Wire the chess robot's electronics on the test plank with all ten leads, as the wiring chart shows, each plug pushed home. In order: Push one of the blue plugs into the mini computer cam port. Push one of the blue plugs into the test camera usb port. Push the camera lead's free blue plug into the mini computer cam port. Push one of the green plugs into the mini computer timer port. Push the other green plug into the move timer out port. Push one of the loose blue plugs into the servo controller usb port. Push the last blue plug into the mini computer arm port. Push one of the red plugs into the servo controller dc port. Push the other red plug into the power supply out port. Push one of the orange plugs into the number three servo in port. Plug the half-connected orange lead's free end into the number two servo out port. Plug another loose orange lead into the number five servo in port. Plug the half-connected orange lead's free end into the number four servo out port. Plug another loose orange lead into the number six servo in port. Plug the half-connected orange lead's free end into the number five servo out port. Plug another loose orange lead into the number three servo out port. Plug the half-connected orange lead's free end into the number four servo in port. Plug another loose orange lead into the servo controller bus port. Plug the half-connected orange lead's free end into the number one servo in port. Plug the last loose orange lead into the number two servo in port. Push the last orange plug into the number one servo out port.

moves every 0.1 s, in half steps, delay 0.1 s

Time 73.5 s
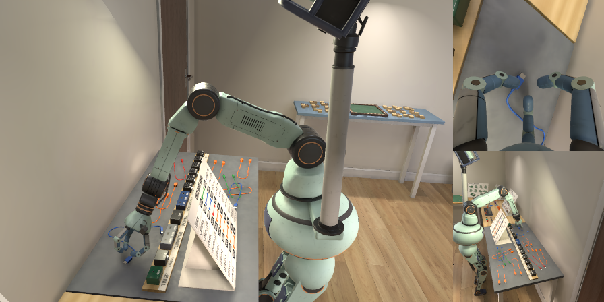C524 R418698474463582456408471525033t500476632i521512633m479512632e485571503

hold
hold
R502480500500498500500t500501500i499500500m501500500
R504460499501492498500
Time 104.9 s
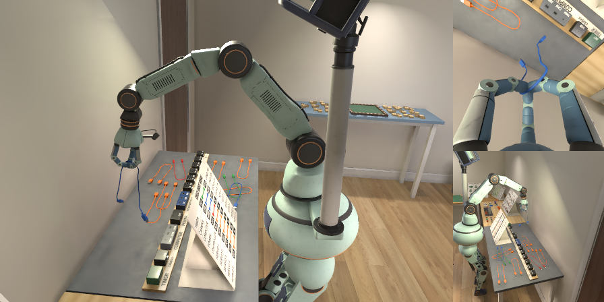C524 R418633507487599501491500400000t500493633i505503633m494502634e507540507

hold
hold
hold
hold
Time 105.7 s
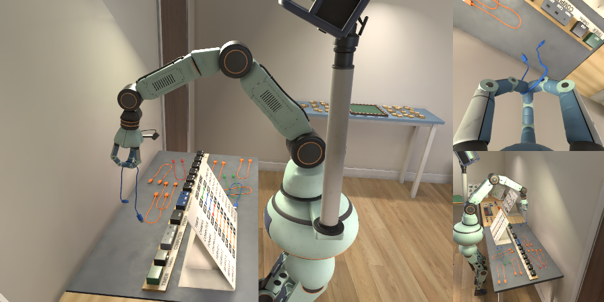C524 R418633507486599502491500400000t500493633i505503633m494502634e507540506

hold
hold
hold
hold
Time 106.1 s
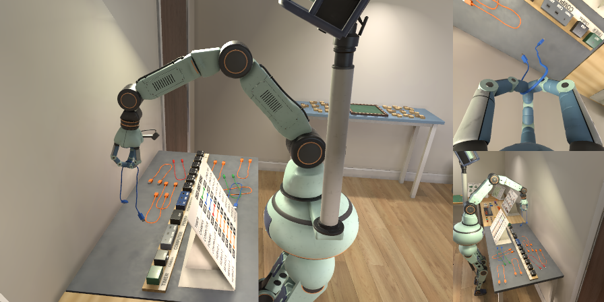C524 R418633507486599502491500400000t500493633i505503633m494502634e507540507

hold
hold
hold
hold
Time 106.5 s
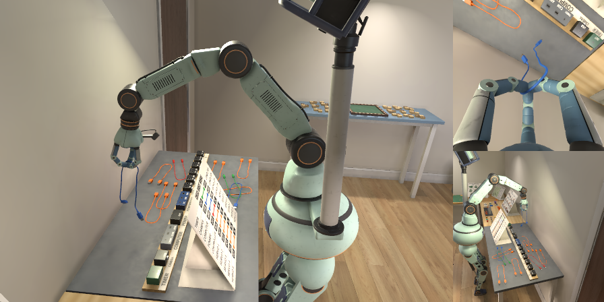C524 R418633507486599502491500400000t500493633i505503633m494502634e507540507

R501520504
R502542508
R499558506
R498562499500500502500
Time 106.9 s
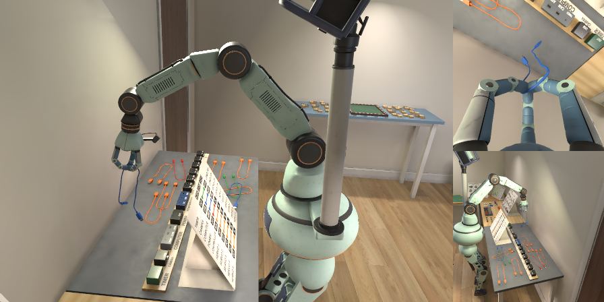C524 R418639508486599502491500400000t500493633i505503633m494502634e505542507

R494564483
R490560467
R487554456500500502500
R486548450
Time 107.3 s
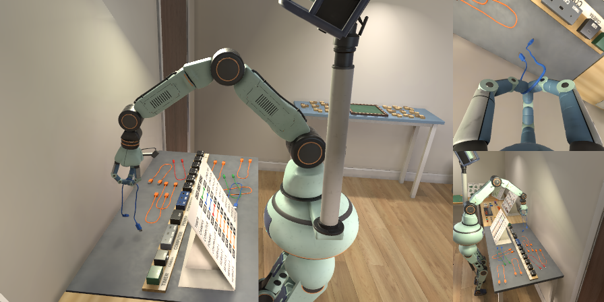C524 R416652504485599502491500400000t500493633i505503633m494502634e499548504

R485546448499500502500
R485546446499500504500
R487546448
R487546446
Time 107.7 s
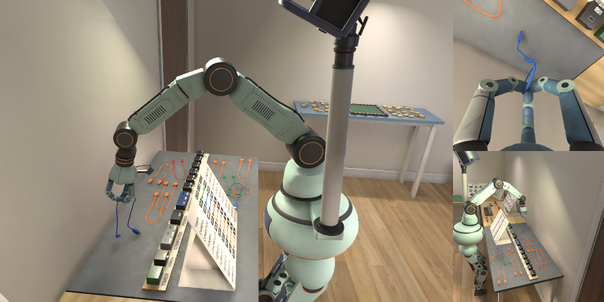C524 R413663492483599502491500400000t500493633i505503633m494502634e494555498

R487548448
R489550447500500502500
R492548449
R492550449499500502500
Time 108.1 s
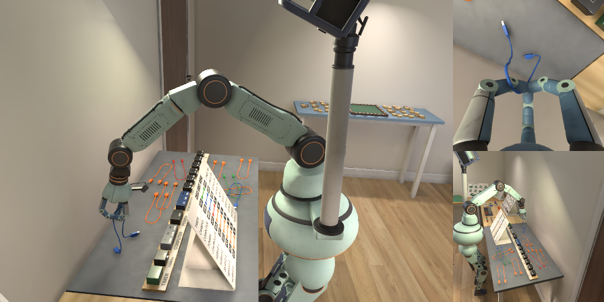C524 R410673480483599502491501400000t500493633i505503633m494502634e490563492

R492550450499500502500
R492552450
R495552452501498504500
R495554454
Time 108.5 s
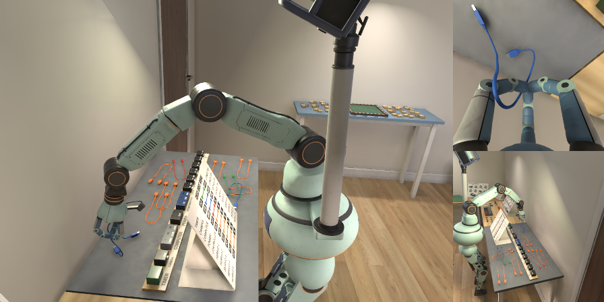C524 R408684470482598502491500400000t500493633i505503633m494502634e486573486

R495556454
R496558458
R496560460499500502500
R497558462
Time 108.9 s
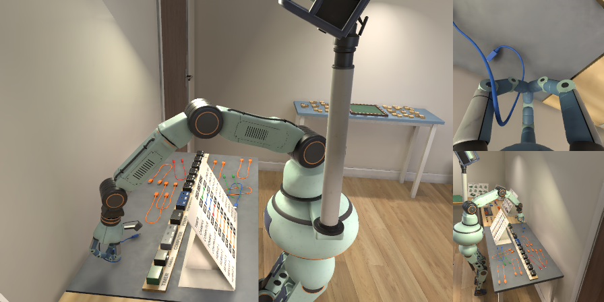C524 R407697460481598502491501400000t500493633i505503633m494502634e484584480

R498548467
R499536478500500502500
R499520488
hold
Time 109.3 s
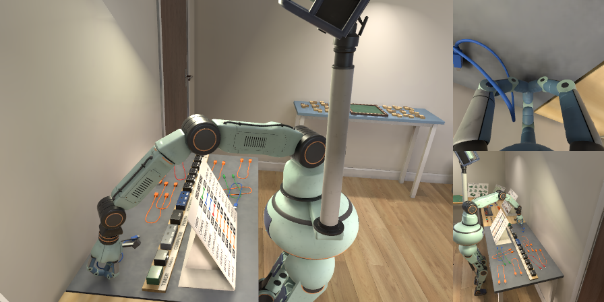C524 R407706454480598502491501400000t500493633i505503633m494502634e483592476

hold
hold
hold
R499500502t500504498i493496495m508497495
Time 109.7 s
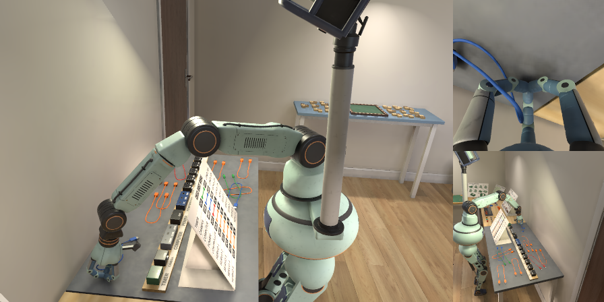C524 R407706453480598502491500400000t500493633i505503633m494502634e483592476

Rt500492503i505503501m495504501
R501500504t500480506i521513506m479513506
R501500504t500474508i528516507m473516507
Rt500476505
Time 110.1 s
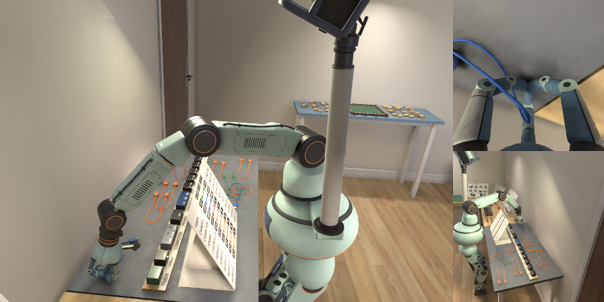C524 R407707454480598502491500400022t500480637i515509637m484509637e483592477

R501502504t500486502i517510504
Ri515509503m495503500
R503506503i516508504
R503506503i517508504
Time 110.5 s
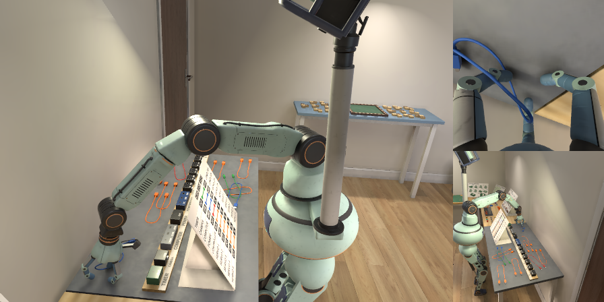C524 R406706455480598502491500400056t500462641i527516638m467519641e483591477

Ri517508505
R501508504i517507505
R501508506i517507505
R503510505i517507505
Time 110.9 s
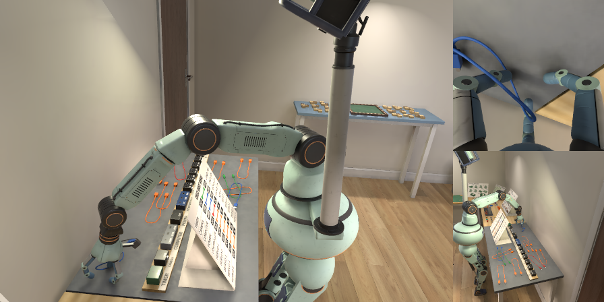C524 R406705455480598502491500400060t500461641i530519639m466519641e483591478

Ri518506504
R505512503i518506504
Ri519506504
Ri519505505
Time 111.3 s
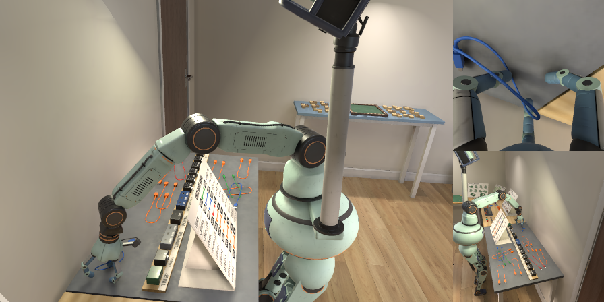C524 R406705456480598501491499400061t500461641i531521639m466519641e483590478

Ri519505505
R504512501t500502499i508500501m503499497
R504506501i501498500m502499499
R502496501t500505498i496495498m506497499
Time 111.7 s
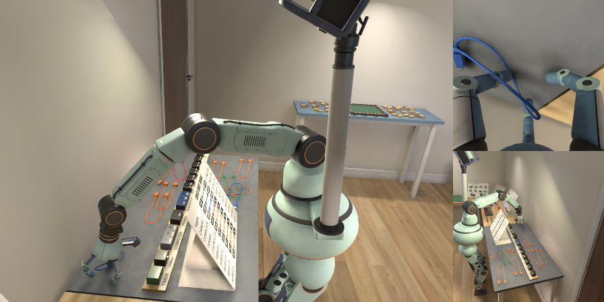C524 R406705456480598501491500400058t500463640i532520639m468519639e483590478

R499476504t500508497i491493497m509495498
R498456507500500502500t500509497i488493496m511494497
R500438510m508495497
R506432517t500494502i505503501m494503501
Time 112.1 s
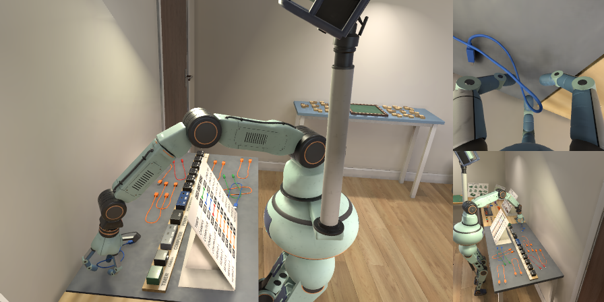C524 R406696457479598502491500400037t500472637i522513636m478513637e485583479

R509436529t500495499i507504498m493504497
R513446536t500493500i509505501m491505500
R510470524t500497499m495503500
hold
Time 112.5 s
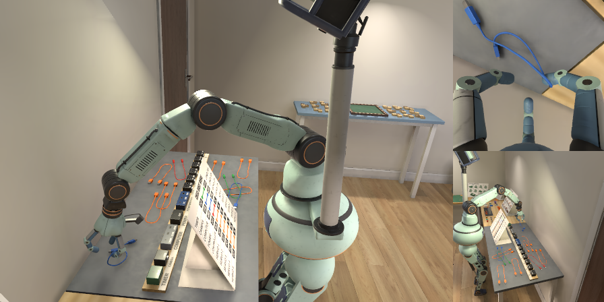C524 R409685463479598502491500400054t500465637i530517636m470517636e488572483

Rt500498502
Rt500499501
Rt500501500
Rt500501499
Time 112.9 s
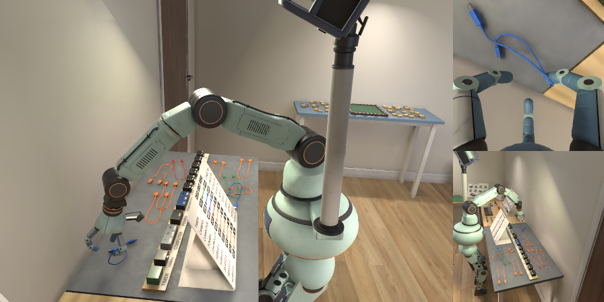C524 R409685463479598502491500400056t500464638i531518637m469518637e487572483

hold
R500502500500500498500t500490508i510506509m490506509
R501504498497500495500t500484509i515508510m486508510
R503508497494500491500m488507507
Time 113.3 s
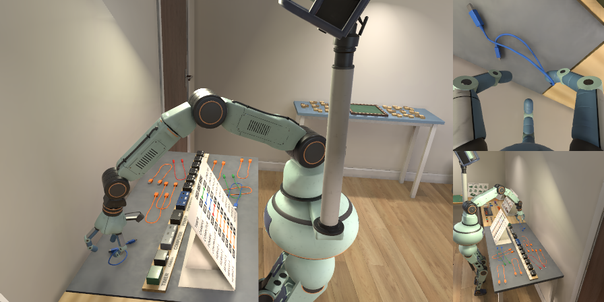C524 R409686463481598501491499400075t500455644i539523644m460523644e487573483

R503510497494500491500
R503512495493500489500
R502510493491500490500t500499500
R505510495491500490500t500499500
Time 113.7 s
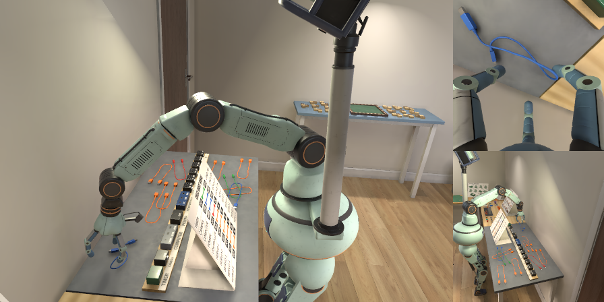C524 R410688462488599496491494401088t500448647i545526647m455526646e485576484

R505510497493500489500
R503510495493500489500
R503510495494500491500
R503506497494500493500
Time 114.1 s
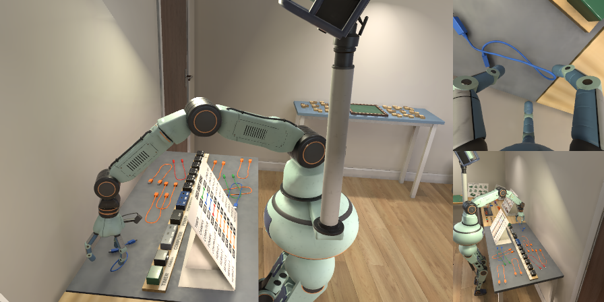C524 R411690461496599491490490401088t500448647i545526647m455526646e484581485

R501504498494500493500
R501504498
hold
hold
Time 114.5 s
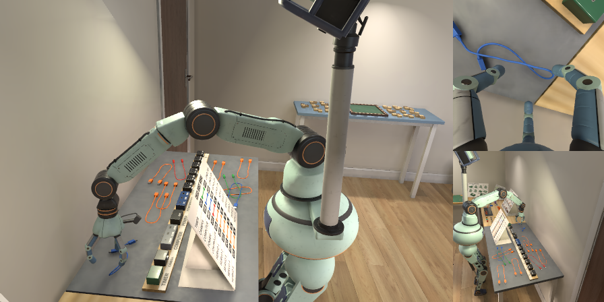C524 R411691460499599488490488401088t500448647i545526647m455526646e483582486

hold
hold
hold
hold
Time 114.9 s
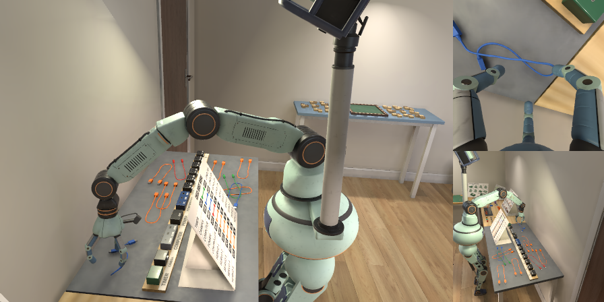C524 R411691460499599488490488401088t500448647i545526647m455526646e483582486

hold
hold
hold
hold
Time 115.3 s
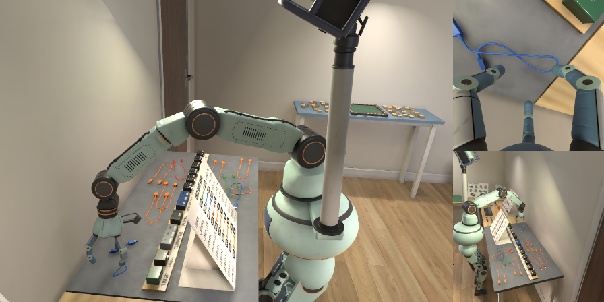C524 R411691460499599488490488401088t500448647i545526647m455526646e483582486

hold
hold
hold
R500476508502492500500t500507500i494497500m506496500
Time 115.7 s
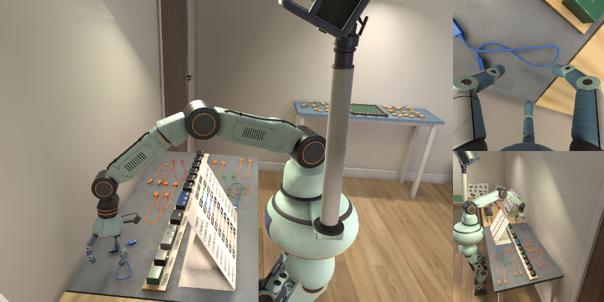C524 R411691460499599488490488401088t500448647i545526647m455526646e483582486

R500454518506480499500t500512496i490495496m511494496
R501468539512460497500t500512495i490494495m511494495
R503498555517444494500t500511491i490494490m511494489
R501514557518436489500t500512489i489494488m511494489
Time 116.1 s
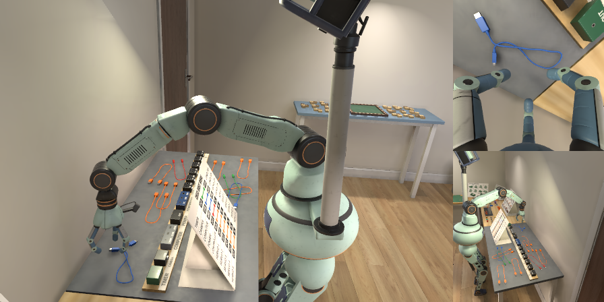C524 R412685468503600496517496402061t500462641i534519641m467519641e483580488

R501514553518434488500t500511491i490494491m509494492
R503512547517436486500i491495495m509495496
R503512547517434484500t500503499i496498499m505497499
R501512545514434480500t500502500i495497500m504498500
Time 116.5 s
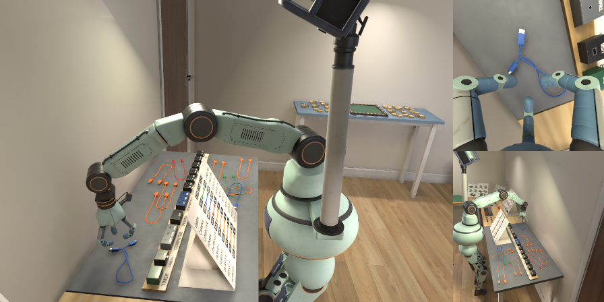C524 R412688480511599513562503422037t500472633i523513633m478513633e481587488

R501512547513436478500t500504500i497498500
R502514549513438476500t500495502i497498499m503498499
R502514551510438475500t500501498i494496497m506496497
R503520555509438471500t500502499i498499499m502499499
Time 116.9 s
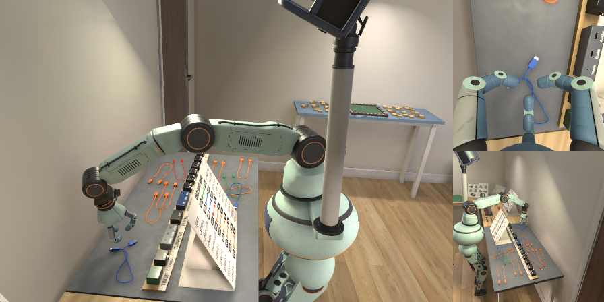C524 R413690491519594528591494460032t500471634i519511632m481511632e479597489

R503526555507442470500t500508497i496498498m504498498
R504542540505460478500t500503501i503502502m497502502
R502550518503480489500t500501501
R501536506501490496500
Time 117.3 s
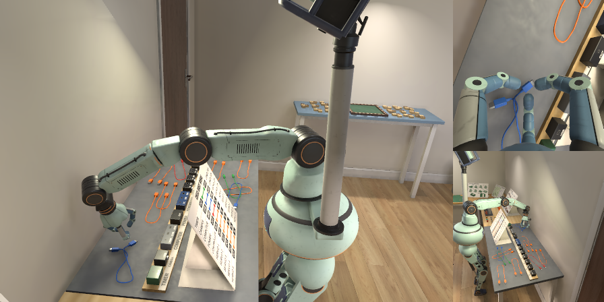C524 R414698500524589538597479488028t500477632i519511632m482511632e478609490

hold
hold
hold
R519508491500484500500
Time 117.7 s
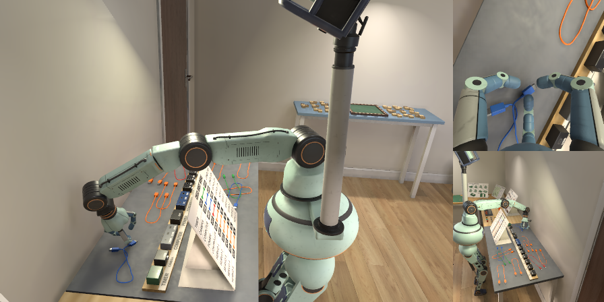C524 R414700500523589539597479490030t500477633i520511633m480512633e478611490

R538516487500472500500
R535518490500478500500
R519522495
R505524497
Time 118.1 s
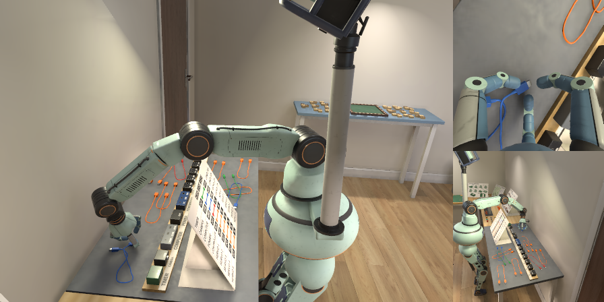C524 R420704498518589542598479504030t500477633i520511633m480512633e479600487

R502522500
R500512500
hold
hold
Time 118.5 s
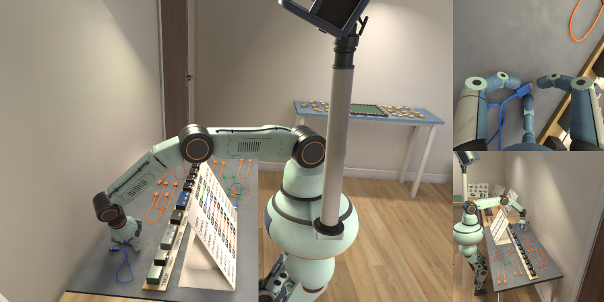C524 R420707498518589542598479504030t500477633i520511633m481512632e479602487

R500504500t500506500i491495500m508494500
hold
R500506500i495497499m504497500
Rt500499500
Rt500501499i498499498m502497498
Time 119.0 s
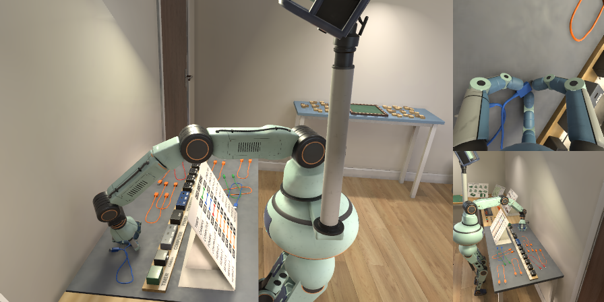C524 R420707498518589542598479504017t500482632i513507633m487509633e479603487

Rt500503498i494497496m505495496
Rt500504498i493496495m507494495
hold
Rt500505498i496498498m507492495
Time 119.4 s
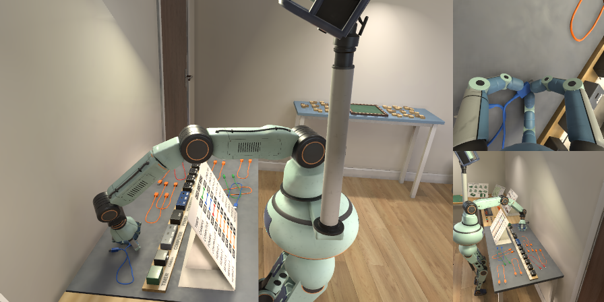C524 R420707498518589542598479504012t500482631i508505628m488510632e479603487

hold
hold
hold
Ri500500501m504491495
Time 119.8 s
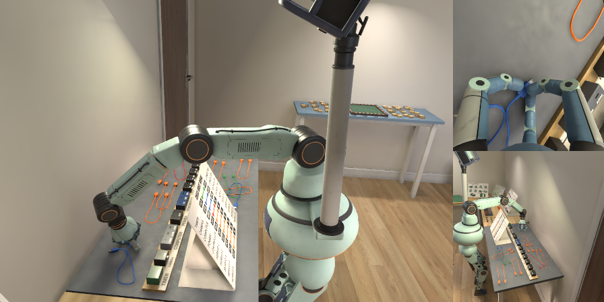C524 R420707498518589542598479504009t500482631i505503627m490510632e479603487

hold
hold
Rm504490494
R500488500500504500500
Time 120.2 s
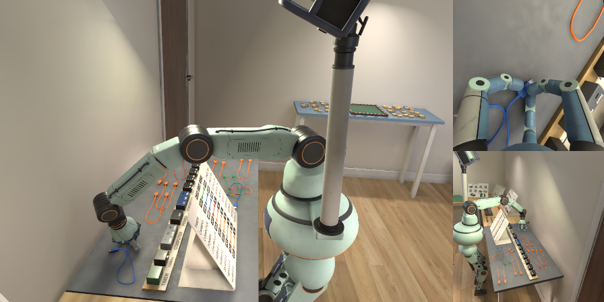C524 R420707498518589542598479504009t500482631i505503627m490510632e479603487

R502462500502510501500m503489495
R504448501504526507500t500504498i502501501m502490495
R509458502506546515500t500503499i503501502m501492497
R513472503508560517500t500502500i504502503m500495498
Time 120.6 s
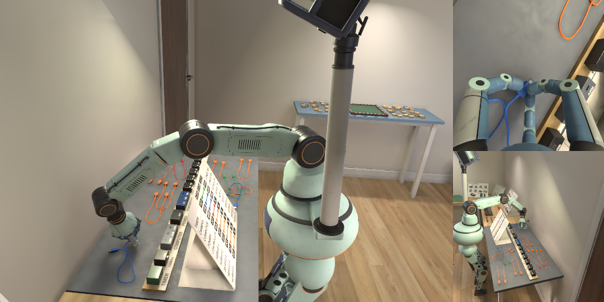C524 R421700498520589541598483489010t500482632i506504628m488509633e479596488

R517480502510566516500t500503499
R517484502512566516500t500504498i501501501m503495497
R517486502512566516500i499500499m504494496
R519490502512564516500t500505497i498499498
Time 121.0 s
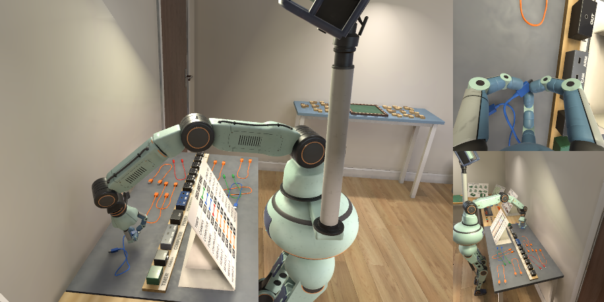C524 R424695498527589536582498443013t500482633i509505631m487508633e479593490

R519492502513566513500m505493495
R517492502515566511500t500506497i498498498m506493494
R515492503517566510500
R515492503519564510500
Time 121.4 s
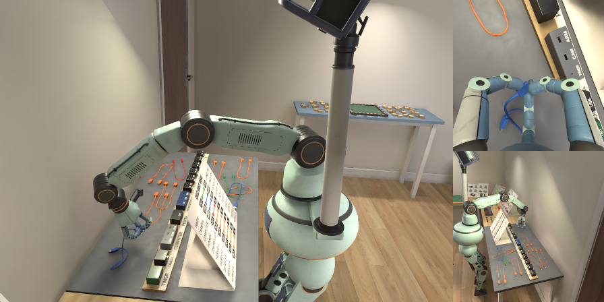C524 R428694498534589530545513412011t500482633i507504628m487508633e479592492

R517492502519564510500t500505497i499500500m505492495
R515492503519564510500
R515490503520564507500
R515492503522564505500
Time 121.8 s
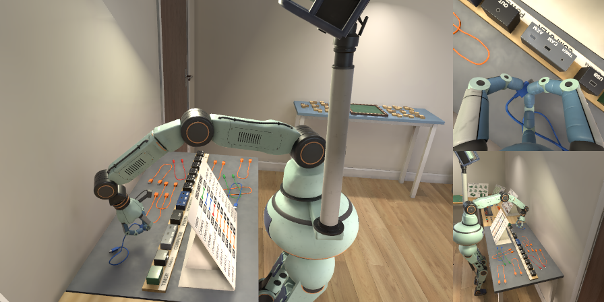C524 R432692499541588524497528404010t500482633i506503628m488509633e479591494

R515492503524564505500
R515494503526564504500t500507497i499499500m508494495
R515492503525564502500
R515492501527562502500
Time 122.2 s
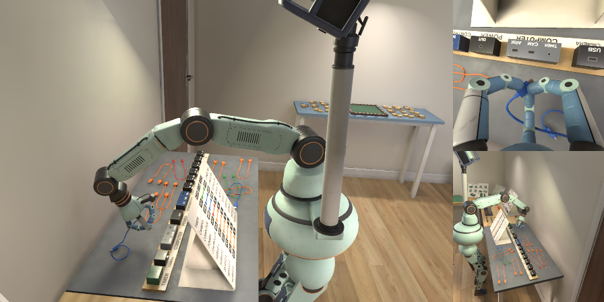C524 R436690499549586518453543423009t500483632i505503628m489510632e479592497

R515492503529562501500
R515494503529562499500t500507497i498499500m507491495
R515492503531562499500
R517492502533560498500
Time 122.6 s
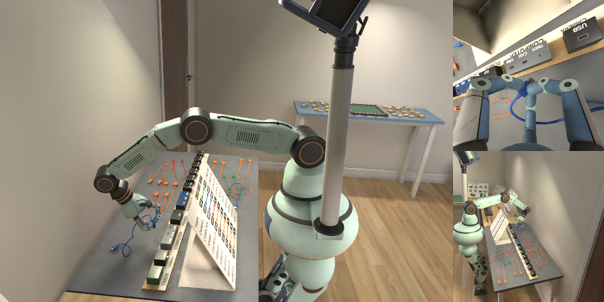C524 R439688499555582512425555464008t500484633i505503628m491511633e478592499

R517492502532558496500
R517492502532560496500
R517492502534558496500
R517492502535558494500t500508496i498499500m507490493
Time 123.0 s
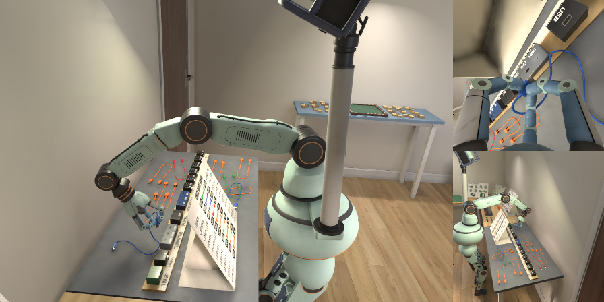C524 R443686499561579505421560514007t500484633i504502628m491511634e478592501

R519492502537558493500
R519490504539556493500
R521490503539556491500
R523498503539556491500
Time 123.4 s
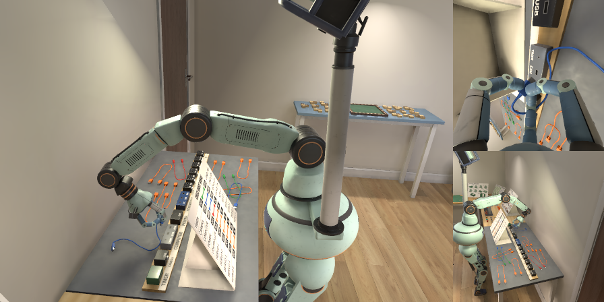C524 R447684500566575499441553561006t500484634i503502628m491511634e478590503

R523508503538554489500
R519524502533542490500
R510544500519524495500
R502542500508510498500
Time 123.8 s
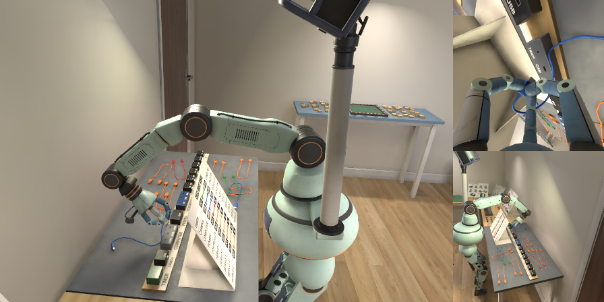C524 R452688500570571494471537588006t500484634i503501628m491511634e478594505

R500522500t500506497i501501502m505491495
hold
R500500500
Rt500507496
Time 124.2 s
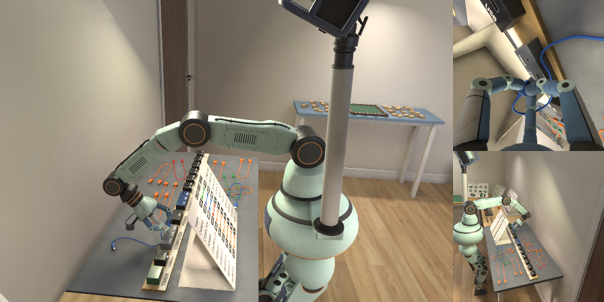C524 R452692500571570494473535590006t500484634i503502628m491511634e477597505

R500504502510504500500
R502510501533512498500
R502512501535512500500
R502508500518506500500
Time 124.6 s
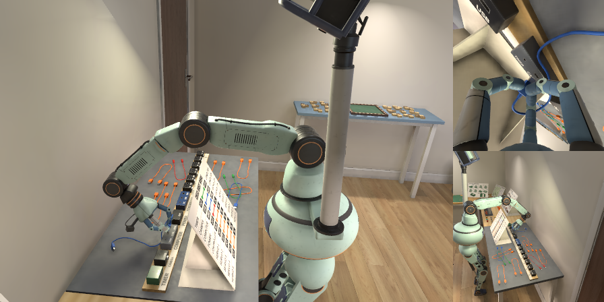C524 R452693500571570500478522595006t500484634i503502628m491511634e477598503

Rm506491494
R500502502
hold
hold
